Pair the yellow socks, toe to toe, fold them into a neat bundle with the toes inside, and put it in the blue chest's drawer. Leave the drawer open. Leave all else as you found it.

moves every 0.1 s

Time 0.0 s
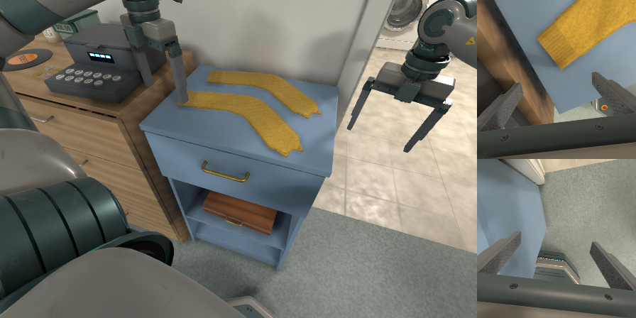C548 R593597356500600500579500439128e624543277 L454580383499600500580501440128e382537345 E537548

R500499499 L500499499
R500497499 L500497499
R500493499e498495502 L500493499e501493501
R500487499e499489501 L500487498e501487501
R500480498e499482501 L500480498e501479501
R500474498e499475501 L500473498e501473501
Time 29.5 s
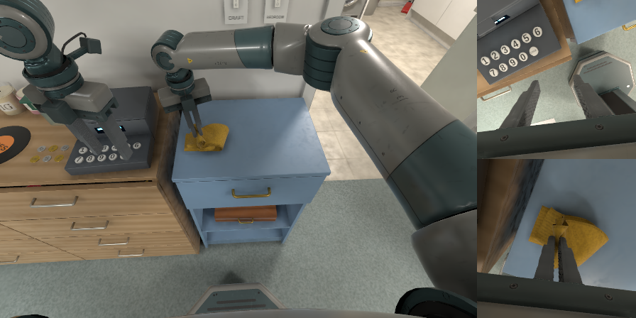C553 R469630373507600502593493536008e546549345 L432598329500600500598500480062e360511288 E497553

R473523501501486500500
R484515500501491500500
R492509499
hold
hold
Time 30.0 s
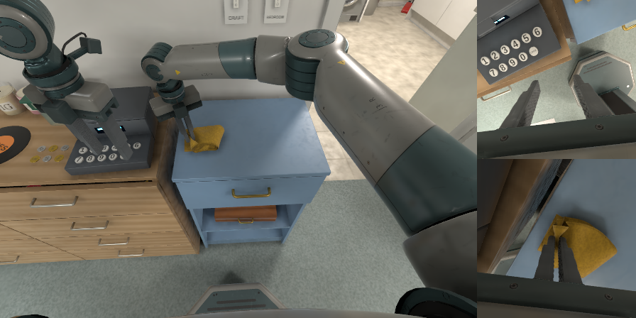C553 R463635373507600503589492545008e538553343 L432598329500600500598500480062e360511288 E497553

hold
hold
hold
R502499499
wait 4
R500497499500501501512
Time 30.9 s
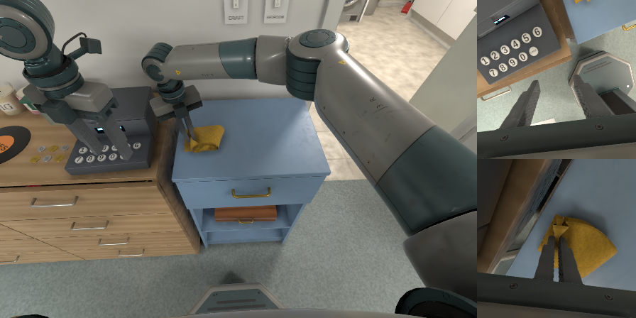C553 R463635373507600503589492545008e538553343 L432598329501600500598499480062e360511288 E497553

R498495498500503501528
R495491497500506501500
R492486496499509502504
R489479495499511502500
R489473493499511502500
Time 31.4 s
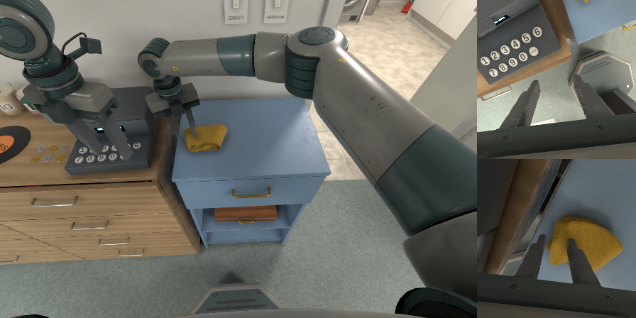C553 R461632373505600502592494538040e537552343 L432598329501600500598499480062e360511288 E497553

R500464485500500499500
R516459475502488497496
R535461461503475494500
R551469449504468493497
R560480440503464492500
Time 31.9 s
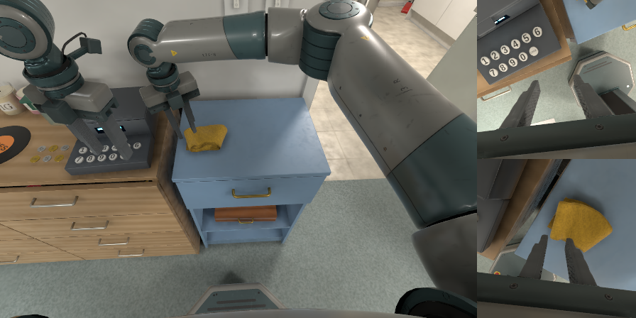C553 R467618363508599506586490551033e545542344 L432598329501600500598499480062e360511288 E497553

R565491436503463491500 L503499501
R566504435503463490500 L511499508500497499500
R566515436503462490495 L522500518500493498500
R563529440503462490500 L534504531500489497500
R560541447503462490500 L543508542501485496500
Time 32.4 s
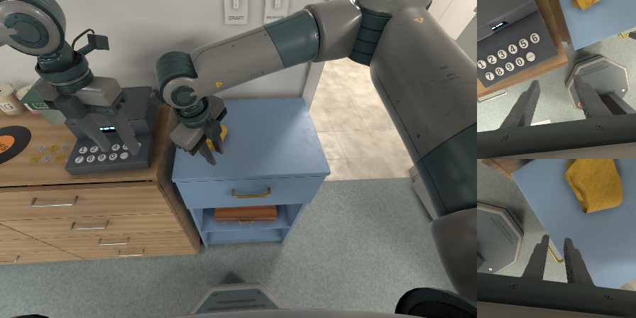C553 R490620340514597518550478584028e562537346 L437598333502600500599498485062e364510293 E497553

R551556458503463490500e515526503 L548514550501483495500
R541566469502464491496e508533503 L548519554501482494500
R527567482502468492500 L545525556501481494500
R516560492502473493500 L541529558501481493500
R508541497501481495500 L536534557501481493500e536524539
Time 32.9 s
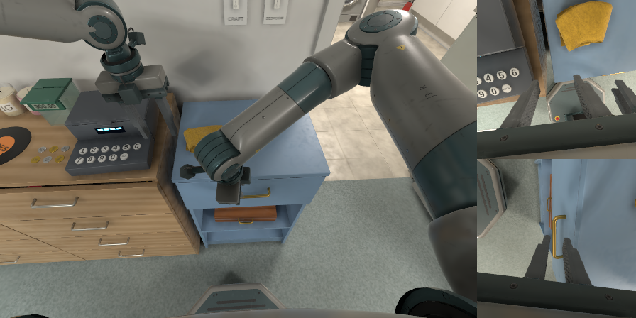C553 R504643329515595528505471595024e564549346 L454607353509600501599491508062e378513310 E497553

R504522499 L531536556502482493500
L525535550502484494500
L519530542502486495500
R501500499 L512521528
hold
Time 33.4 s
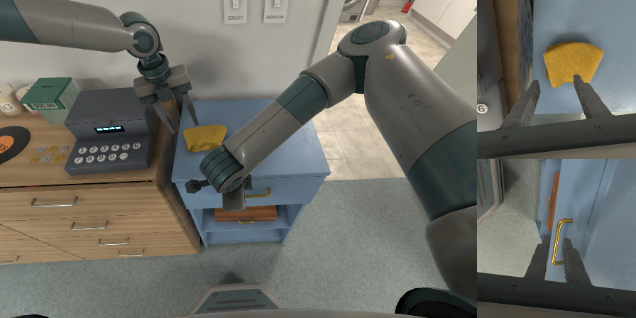C553 R505648328514594530496471595024e564551346 L463619371515599504595484528062e388522321 E497553

L503504506
L501500501501499500500
L501499500
hold
R501501500
R503509502
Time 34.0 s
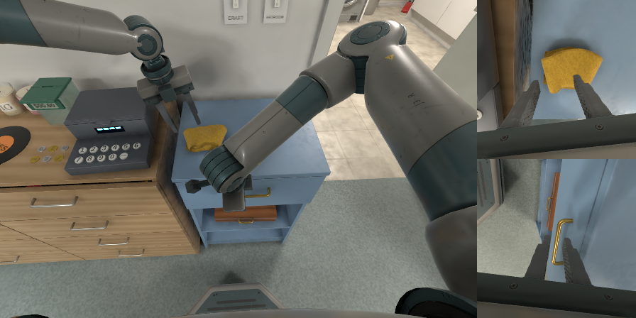C553 R505649329514594530496471595024e564552346 L464620373516599505594483530062e389523321 E497553

R505519506
R508531509500499501500
R509538512
R509536511
R507529509501499500485
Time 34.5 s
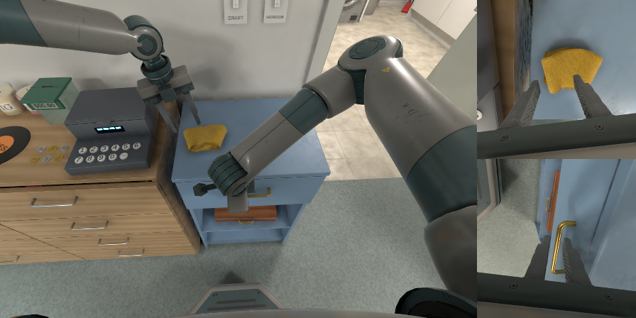C553 R508659332514595530495471596024e567559346 L464620373516599505594483530062e389523321 E497553

R505518506
R503509504501499500478
R502507500
R502507497499500500500
R503507491498500500500
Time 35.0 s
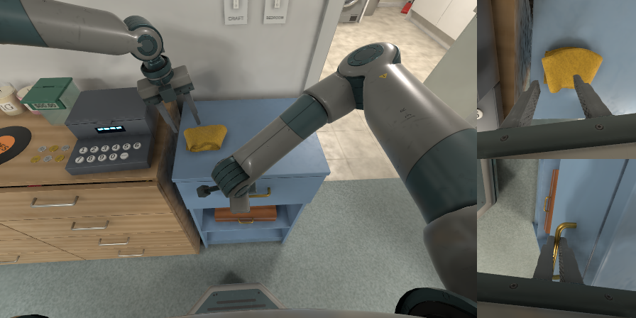C553 R508662334513594531494469595010e568561346 L464620373516599505594483530062e389523322 E497553

R503507482497500499500
R505507467495500498500
R506507452493500497500
R507507442492501495500
R507507436491501494500
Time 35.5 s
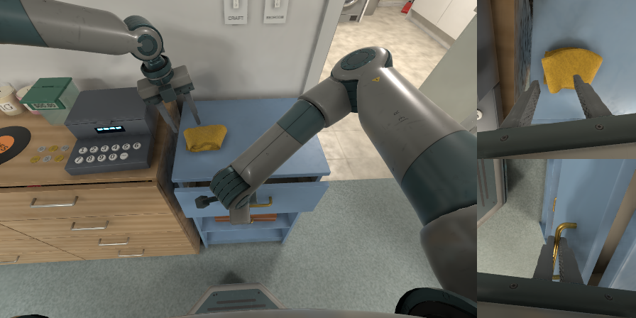C553 R509662323515595527494473596010e564563346 L464620373516599505594483530062e389523322 E497553

R508507434491501494500
R508507432490500494500 L501502500500501500500
R508507432490500494500 L503517502500506500500
R509507432490500494500 L504534504500512500500e508523511
R509507433491500494500 L504547505500515500500
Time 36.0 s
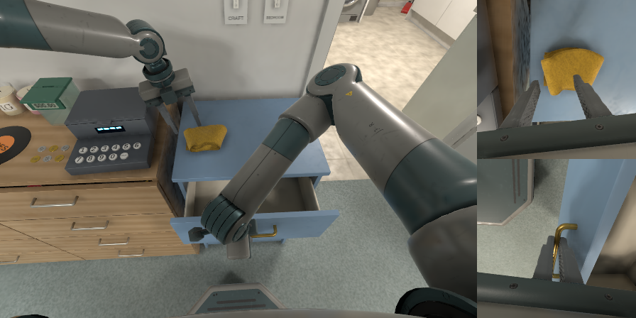C553 R510663299521596517494484599010e553571344 L464624374516599504595483525062e390526323 E497553

R509507437492500494500 L503550504501514500500
R509507444492500495500 L502541502501510500500
R508506454493500495500 L502529500
R507506469 L502516499
hold
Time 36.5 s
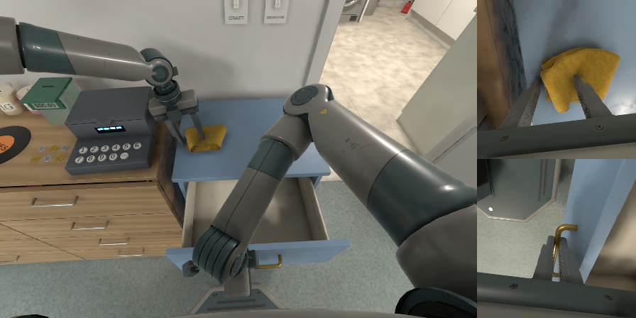C553 R512663280526596509494492600010e543580340 L465638375517599502598483512062e393535326 E497553

R506506492
hold
hold
hold
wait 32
R506506497500500499512 L504503499500500499486
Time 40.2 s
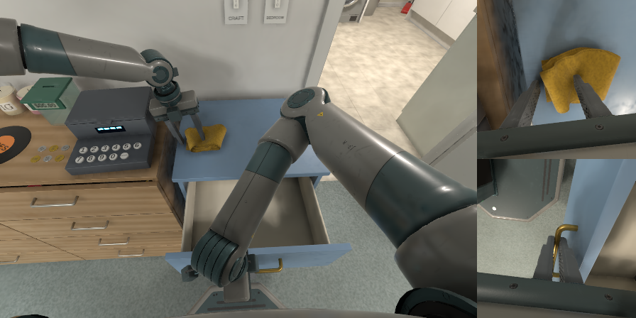C553 R512663278526596508494493600010e542580340 L465639375517599503598483512062e393535327 E497553

R505505496499500499514 L507503500500500496472
R503500495 L510502500501500493500
R497487496498500499500 L510503500501499492490
R493474496495500499500 L511502500501499493490
R490463496491500499500e508477508 L511501500500499496490
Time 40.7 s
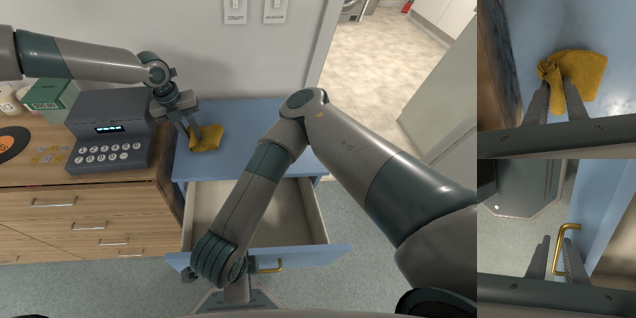C553 R512661277528596506494495600024e541580340 L468638375525597504596475512025e389538325 E497553

R487452496485500499500e518471511 L512500500500500498490
R486447500481500499503 L512501499500500500492
R489448517484500499500 L511500499500500500492
R493452537490501500503 L509500499500500500494
R500457558497506501500 L506499499500500500495
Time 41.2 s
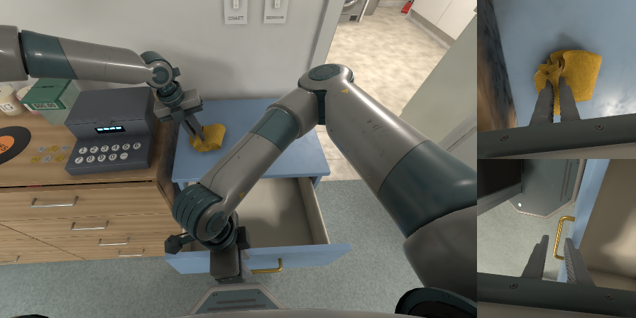C553 R507643280529595488494515599029e550568344 L472638376526596504596473512010e391538326 E497553

R508460573502513503503 L504496499500500501495
R520465579505519504500 L504488499499500502495e508491503
R531468579506523505503 L506478498499500505495
R545471574507525505500 L510466498499500507500
R556473568508526505504e600472480 L513456498499500510500e517481505
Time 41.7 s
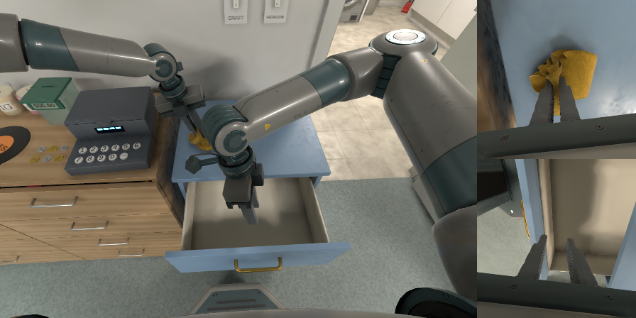C553 R514630308521597486516511598035e580553344 L473633375523597503596477512010e394533327 E497553

R568477558508526504500e603476470 L518451498498500511500e534464508
R575479549508526504503e604480460 L523451498498500512500e544461510
R581481538508526504500e604485451 L529454499498500512500
R586483530508527505503e603491440 L533460498498500512500
R589484522508527504500e599493431 L534468498498500511500
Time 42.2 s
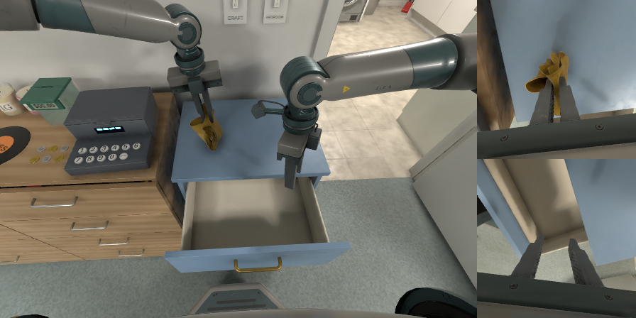C553 R542622327510599490549504587045e619545329 L482616375508600501599491513010e408520330 E497553

R590486516507527504503 L531476499499500509500
R590487511507526504500 L522486499
R587487507507525504500
R578489503506522503500
R565491500505519502500 L500498499500500501500
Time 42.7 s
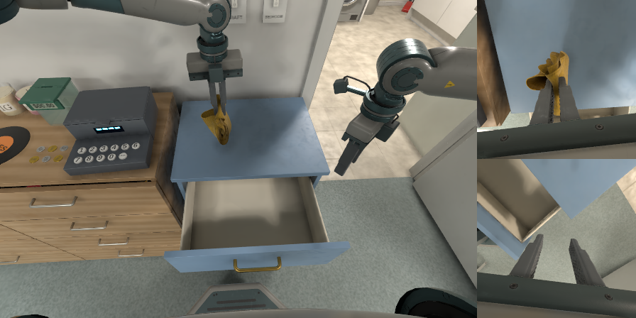C553 R575617333501600497575501566048e651545298 L490609375501600500599499513010e419515332 E497553

R543494499504513501500 L499499499
R524497499
hold
R502499499
hold
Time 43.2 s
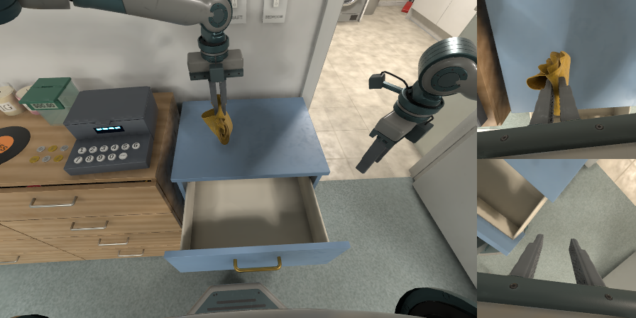C553 R587615333500600500582500557048e658547286 L490609375500600500599500513010e420515332 E497553

hold
hold
hold
R498499499 L498499498
hold
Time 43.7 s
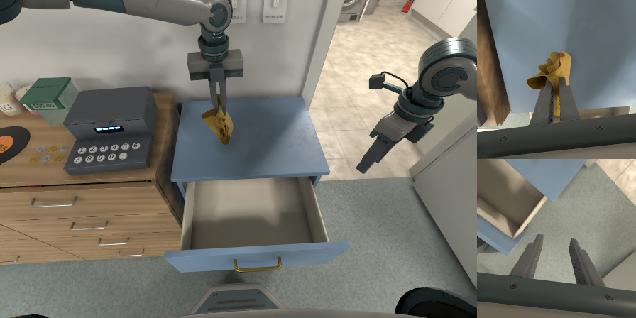C553 R587615332500600500582500557048e658547286 L490609375500600500599500512010e420515332 E497553

hold
R498498499 L498499499
hold
hold
R499499499
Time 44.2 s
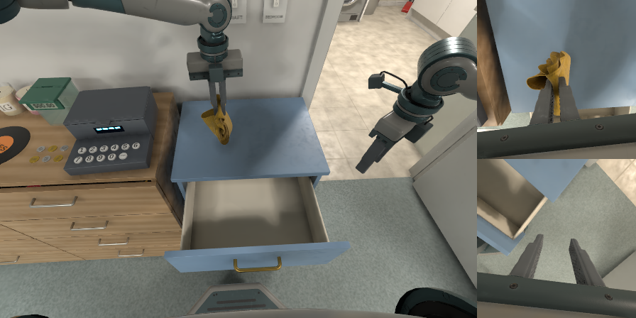C553 R586615333500600500582500557048e658547286 L489609375500600500599500512010e420515332 E497553

L504499493
L513498482
L526498467
L537497454500501500500e521487500
L545498444500501499500e527484499
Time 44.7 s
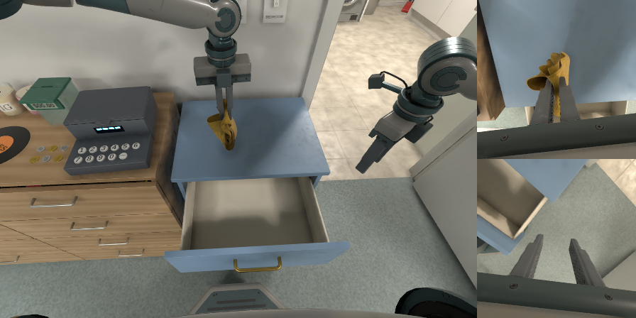C553 R586615332500600500582500557048e658547286 L496609368500600501599500512010e423513331 E497553

L549499438e532484499
L551502436499501499500e537488500
L552505435499501499500e542491500
L551510435499502499500e547493500
L550516436
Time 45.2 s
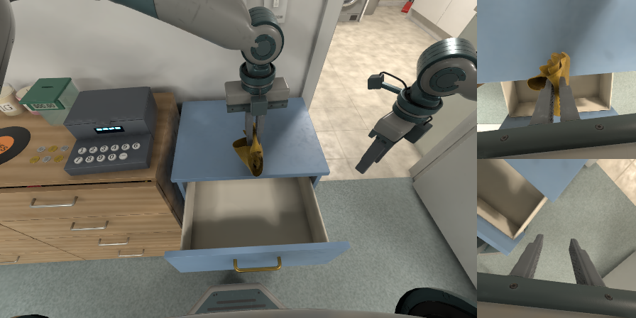C553 R586616333500600500582500557048e658547286 L515611345501600501599499511010e437507331 E497553

L548525439
L545536443500501499500
L538549451500501498500
L530561461500502498500e549534506
L522570471e539546510
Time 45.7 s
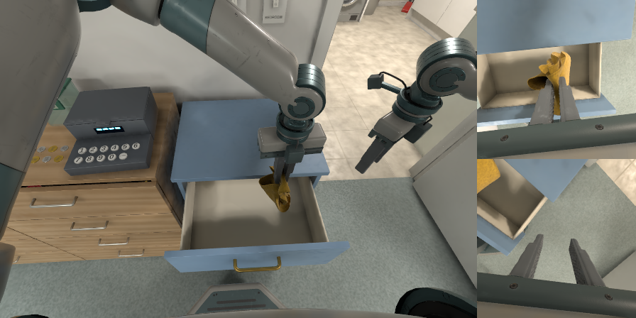C553 R586616333500600500582500557048e657547287 L531625324502600501600498509010e457512332 E497553

L514577480e526565515
L509580487500501498500e511583518
L504582492e499598517
Re500498500 L502580495501502498500e494597512
L500575497e490594506
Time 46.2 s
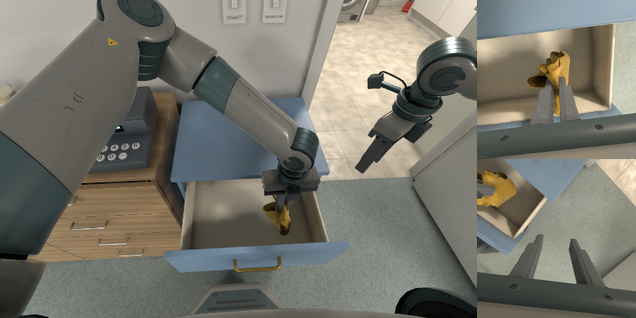C553 R586615333500600500582500557048e657546287 L536655319504600500600496507010e463542337 E497553

L492562498501501497500e482573503
L480544497501501494500e466550503
L467529497502500491500
L459519496501500488500
L457518495501500487500
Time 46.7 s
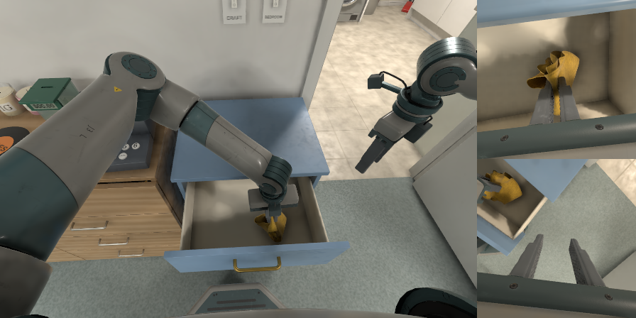C553 R586615333500600500582500557048e657546287 L528673318512599501599488506010e450562339 E497553

L459521495501500486500
L465524496501500486500
L471527497501500486500
L479527497501500487500e450533486
L485525497501501488500
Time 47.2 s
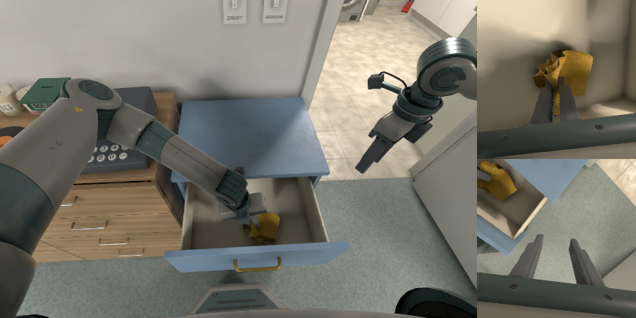C553 R586616333500600500582500557048e658546286 L516683318530596502595470506009e425574336 E497553

L491519498501501491500
L495512499
hold
hold
hold
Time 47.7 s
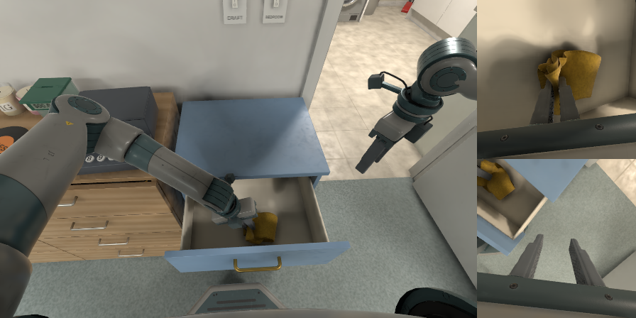C553 R586615333500600500582500557048e658546286 L514688317537593502593463505009e419580333 E497553

hold
hold
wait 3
L498497499500500501510
L496495499500500504526
L493491499500500508500
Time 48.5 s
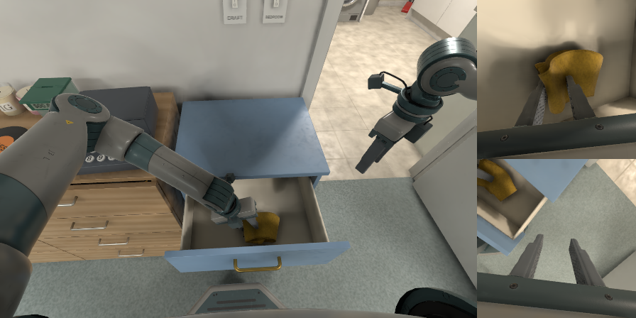C553 R586615333500600500582500557048e658546286 L513687317535594502594465505035e419579334 E497553

L490486498499500512504
L487480498499500516500
L485472498499500517504e534455514
L487458498499500515500e529449512
L491444498499500510505e519442509
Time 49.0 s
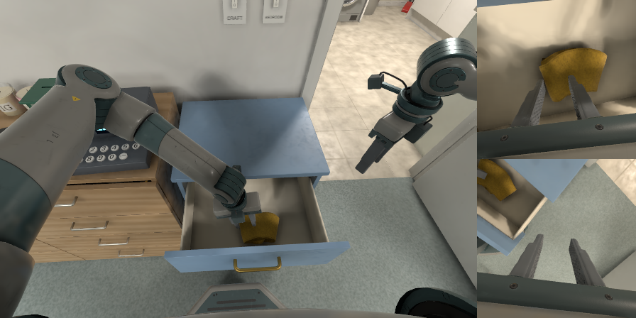C553 R586616333500600500582500557048e657546286 L509678317517599501598483506049e429567338 E497553

L494430498499500507500e510435506
L495421499499500505505e503430502
L493415499499500505500e498425498
L490413500500500505504e494423493
L483413501500500505500e484424488
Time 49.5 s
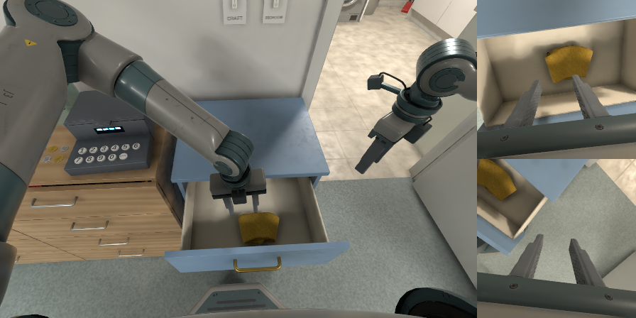C553 R586616333500600500582500557048e657546286 L506647317510600501599490506057e430540339 E497553

L476416503499500505505e474428483
L463422506499500504500e460436477
L451431509499500504505
L438445512499500504500
L430459514499500504500
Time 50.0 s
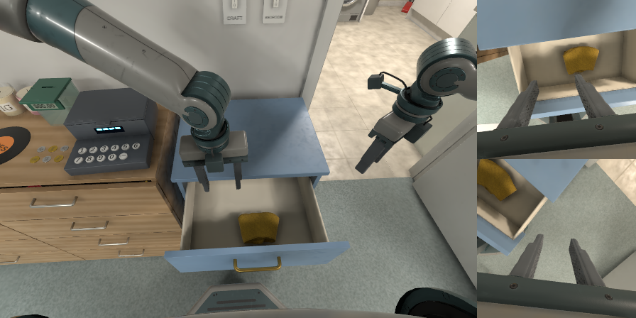C553 R586616333500600500582500557048e657546287 L490620321504600501600496506067e415516331 E497553

L431474514499500504500
L439486512499500504500
L458494508e465496482
L477497504500500502503e482497490
hold
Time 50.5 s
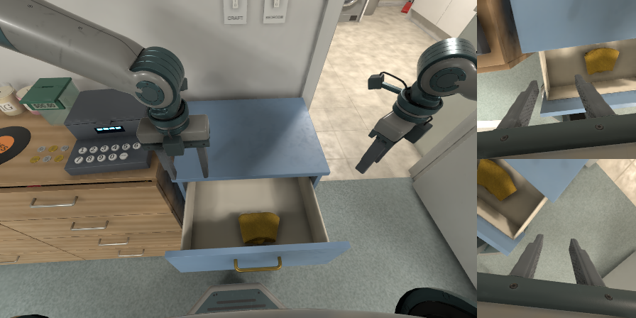C553 R587616333500600500582500557048e658546286 L472615325501600500600499506071e395512321 E497553

hold
hold
hold
hold
L499500499
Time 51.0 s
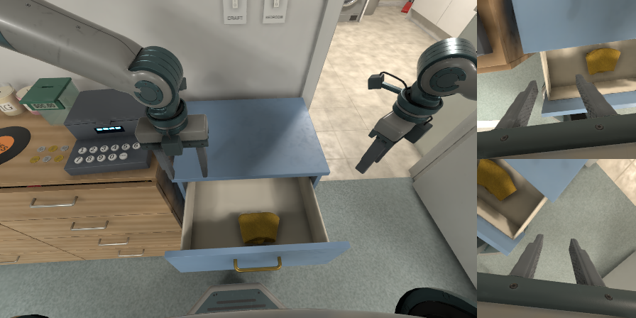C553 R586616333500600500582500557048e658546286 L472615325500600500600500506070e395511321 E497553

hold
hold
hold
hold
hold
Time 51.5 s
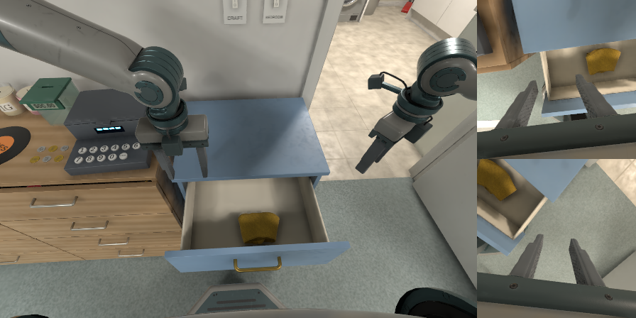C553 R586616333500600500582500557048e658546286 L472616325500600500600500506070e395511321 E497553

done
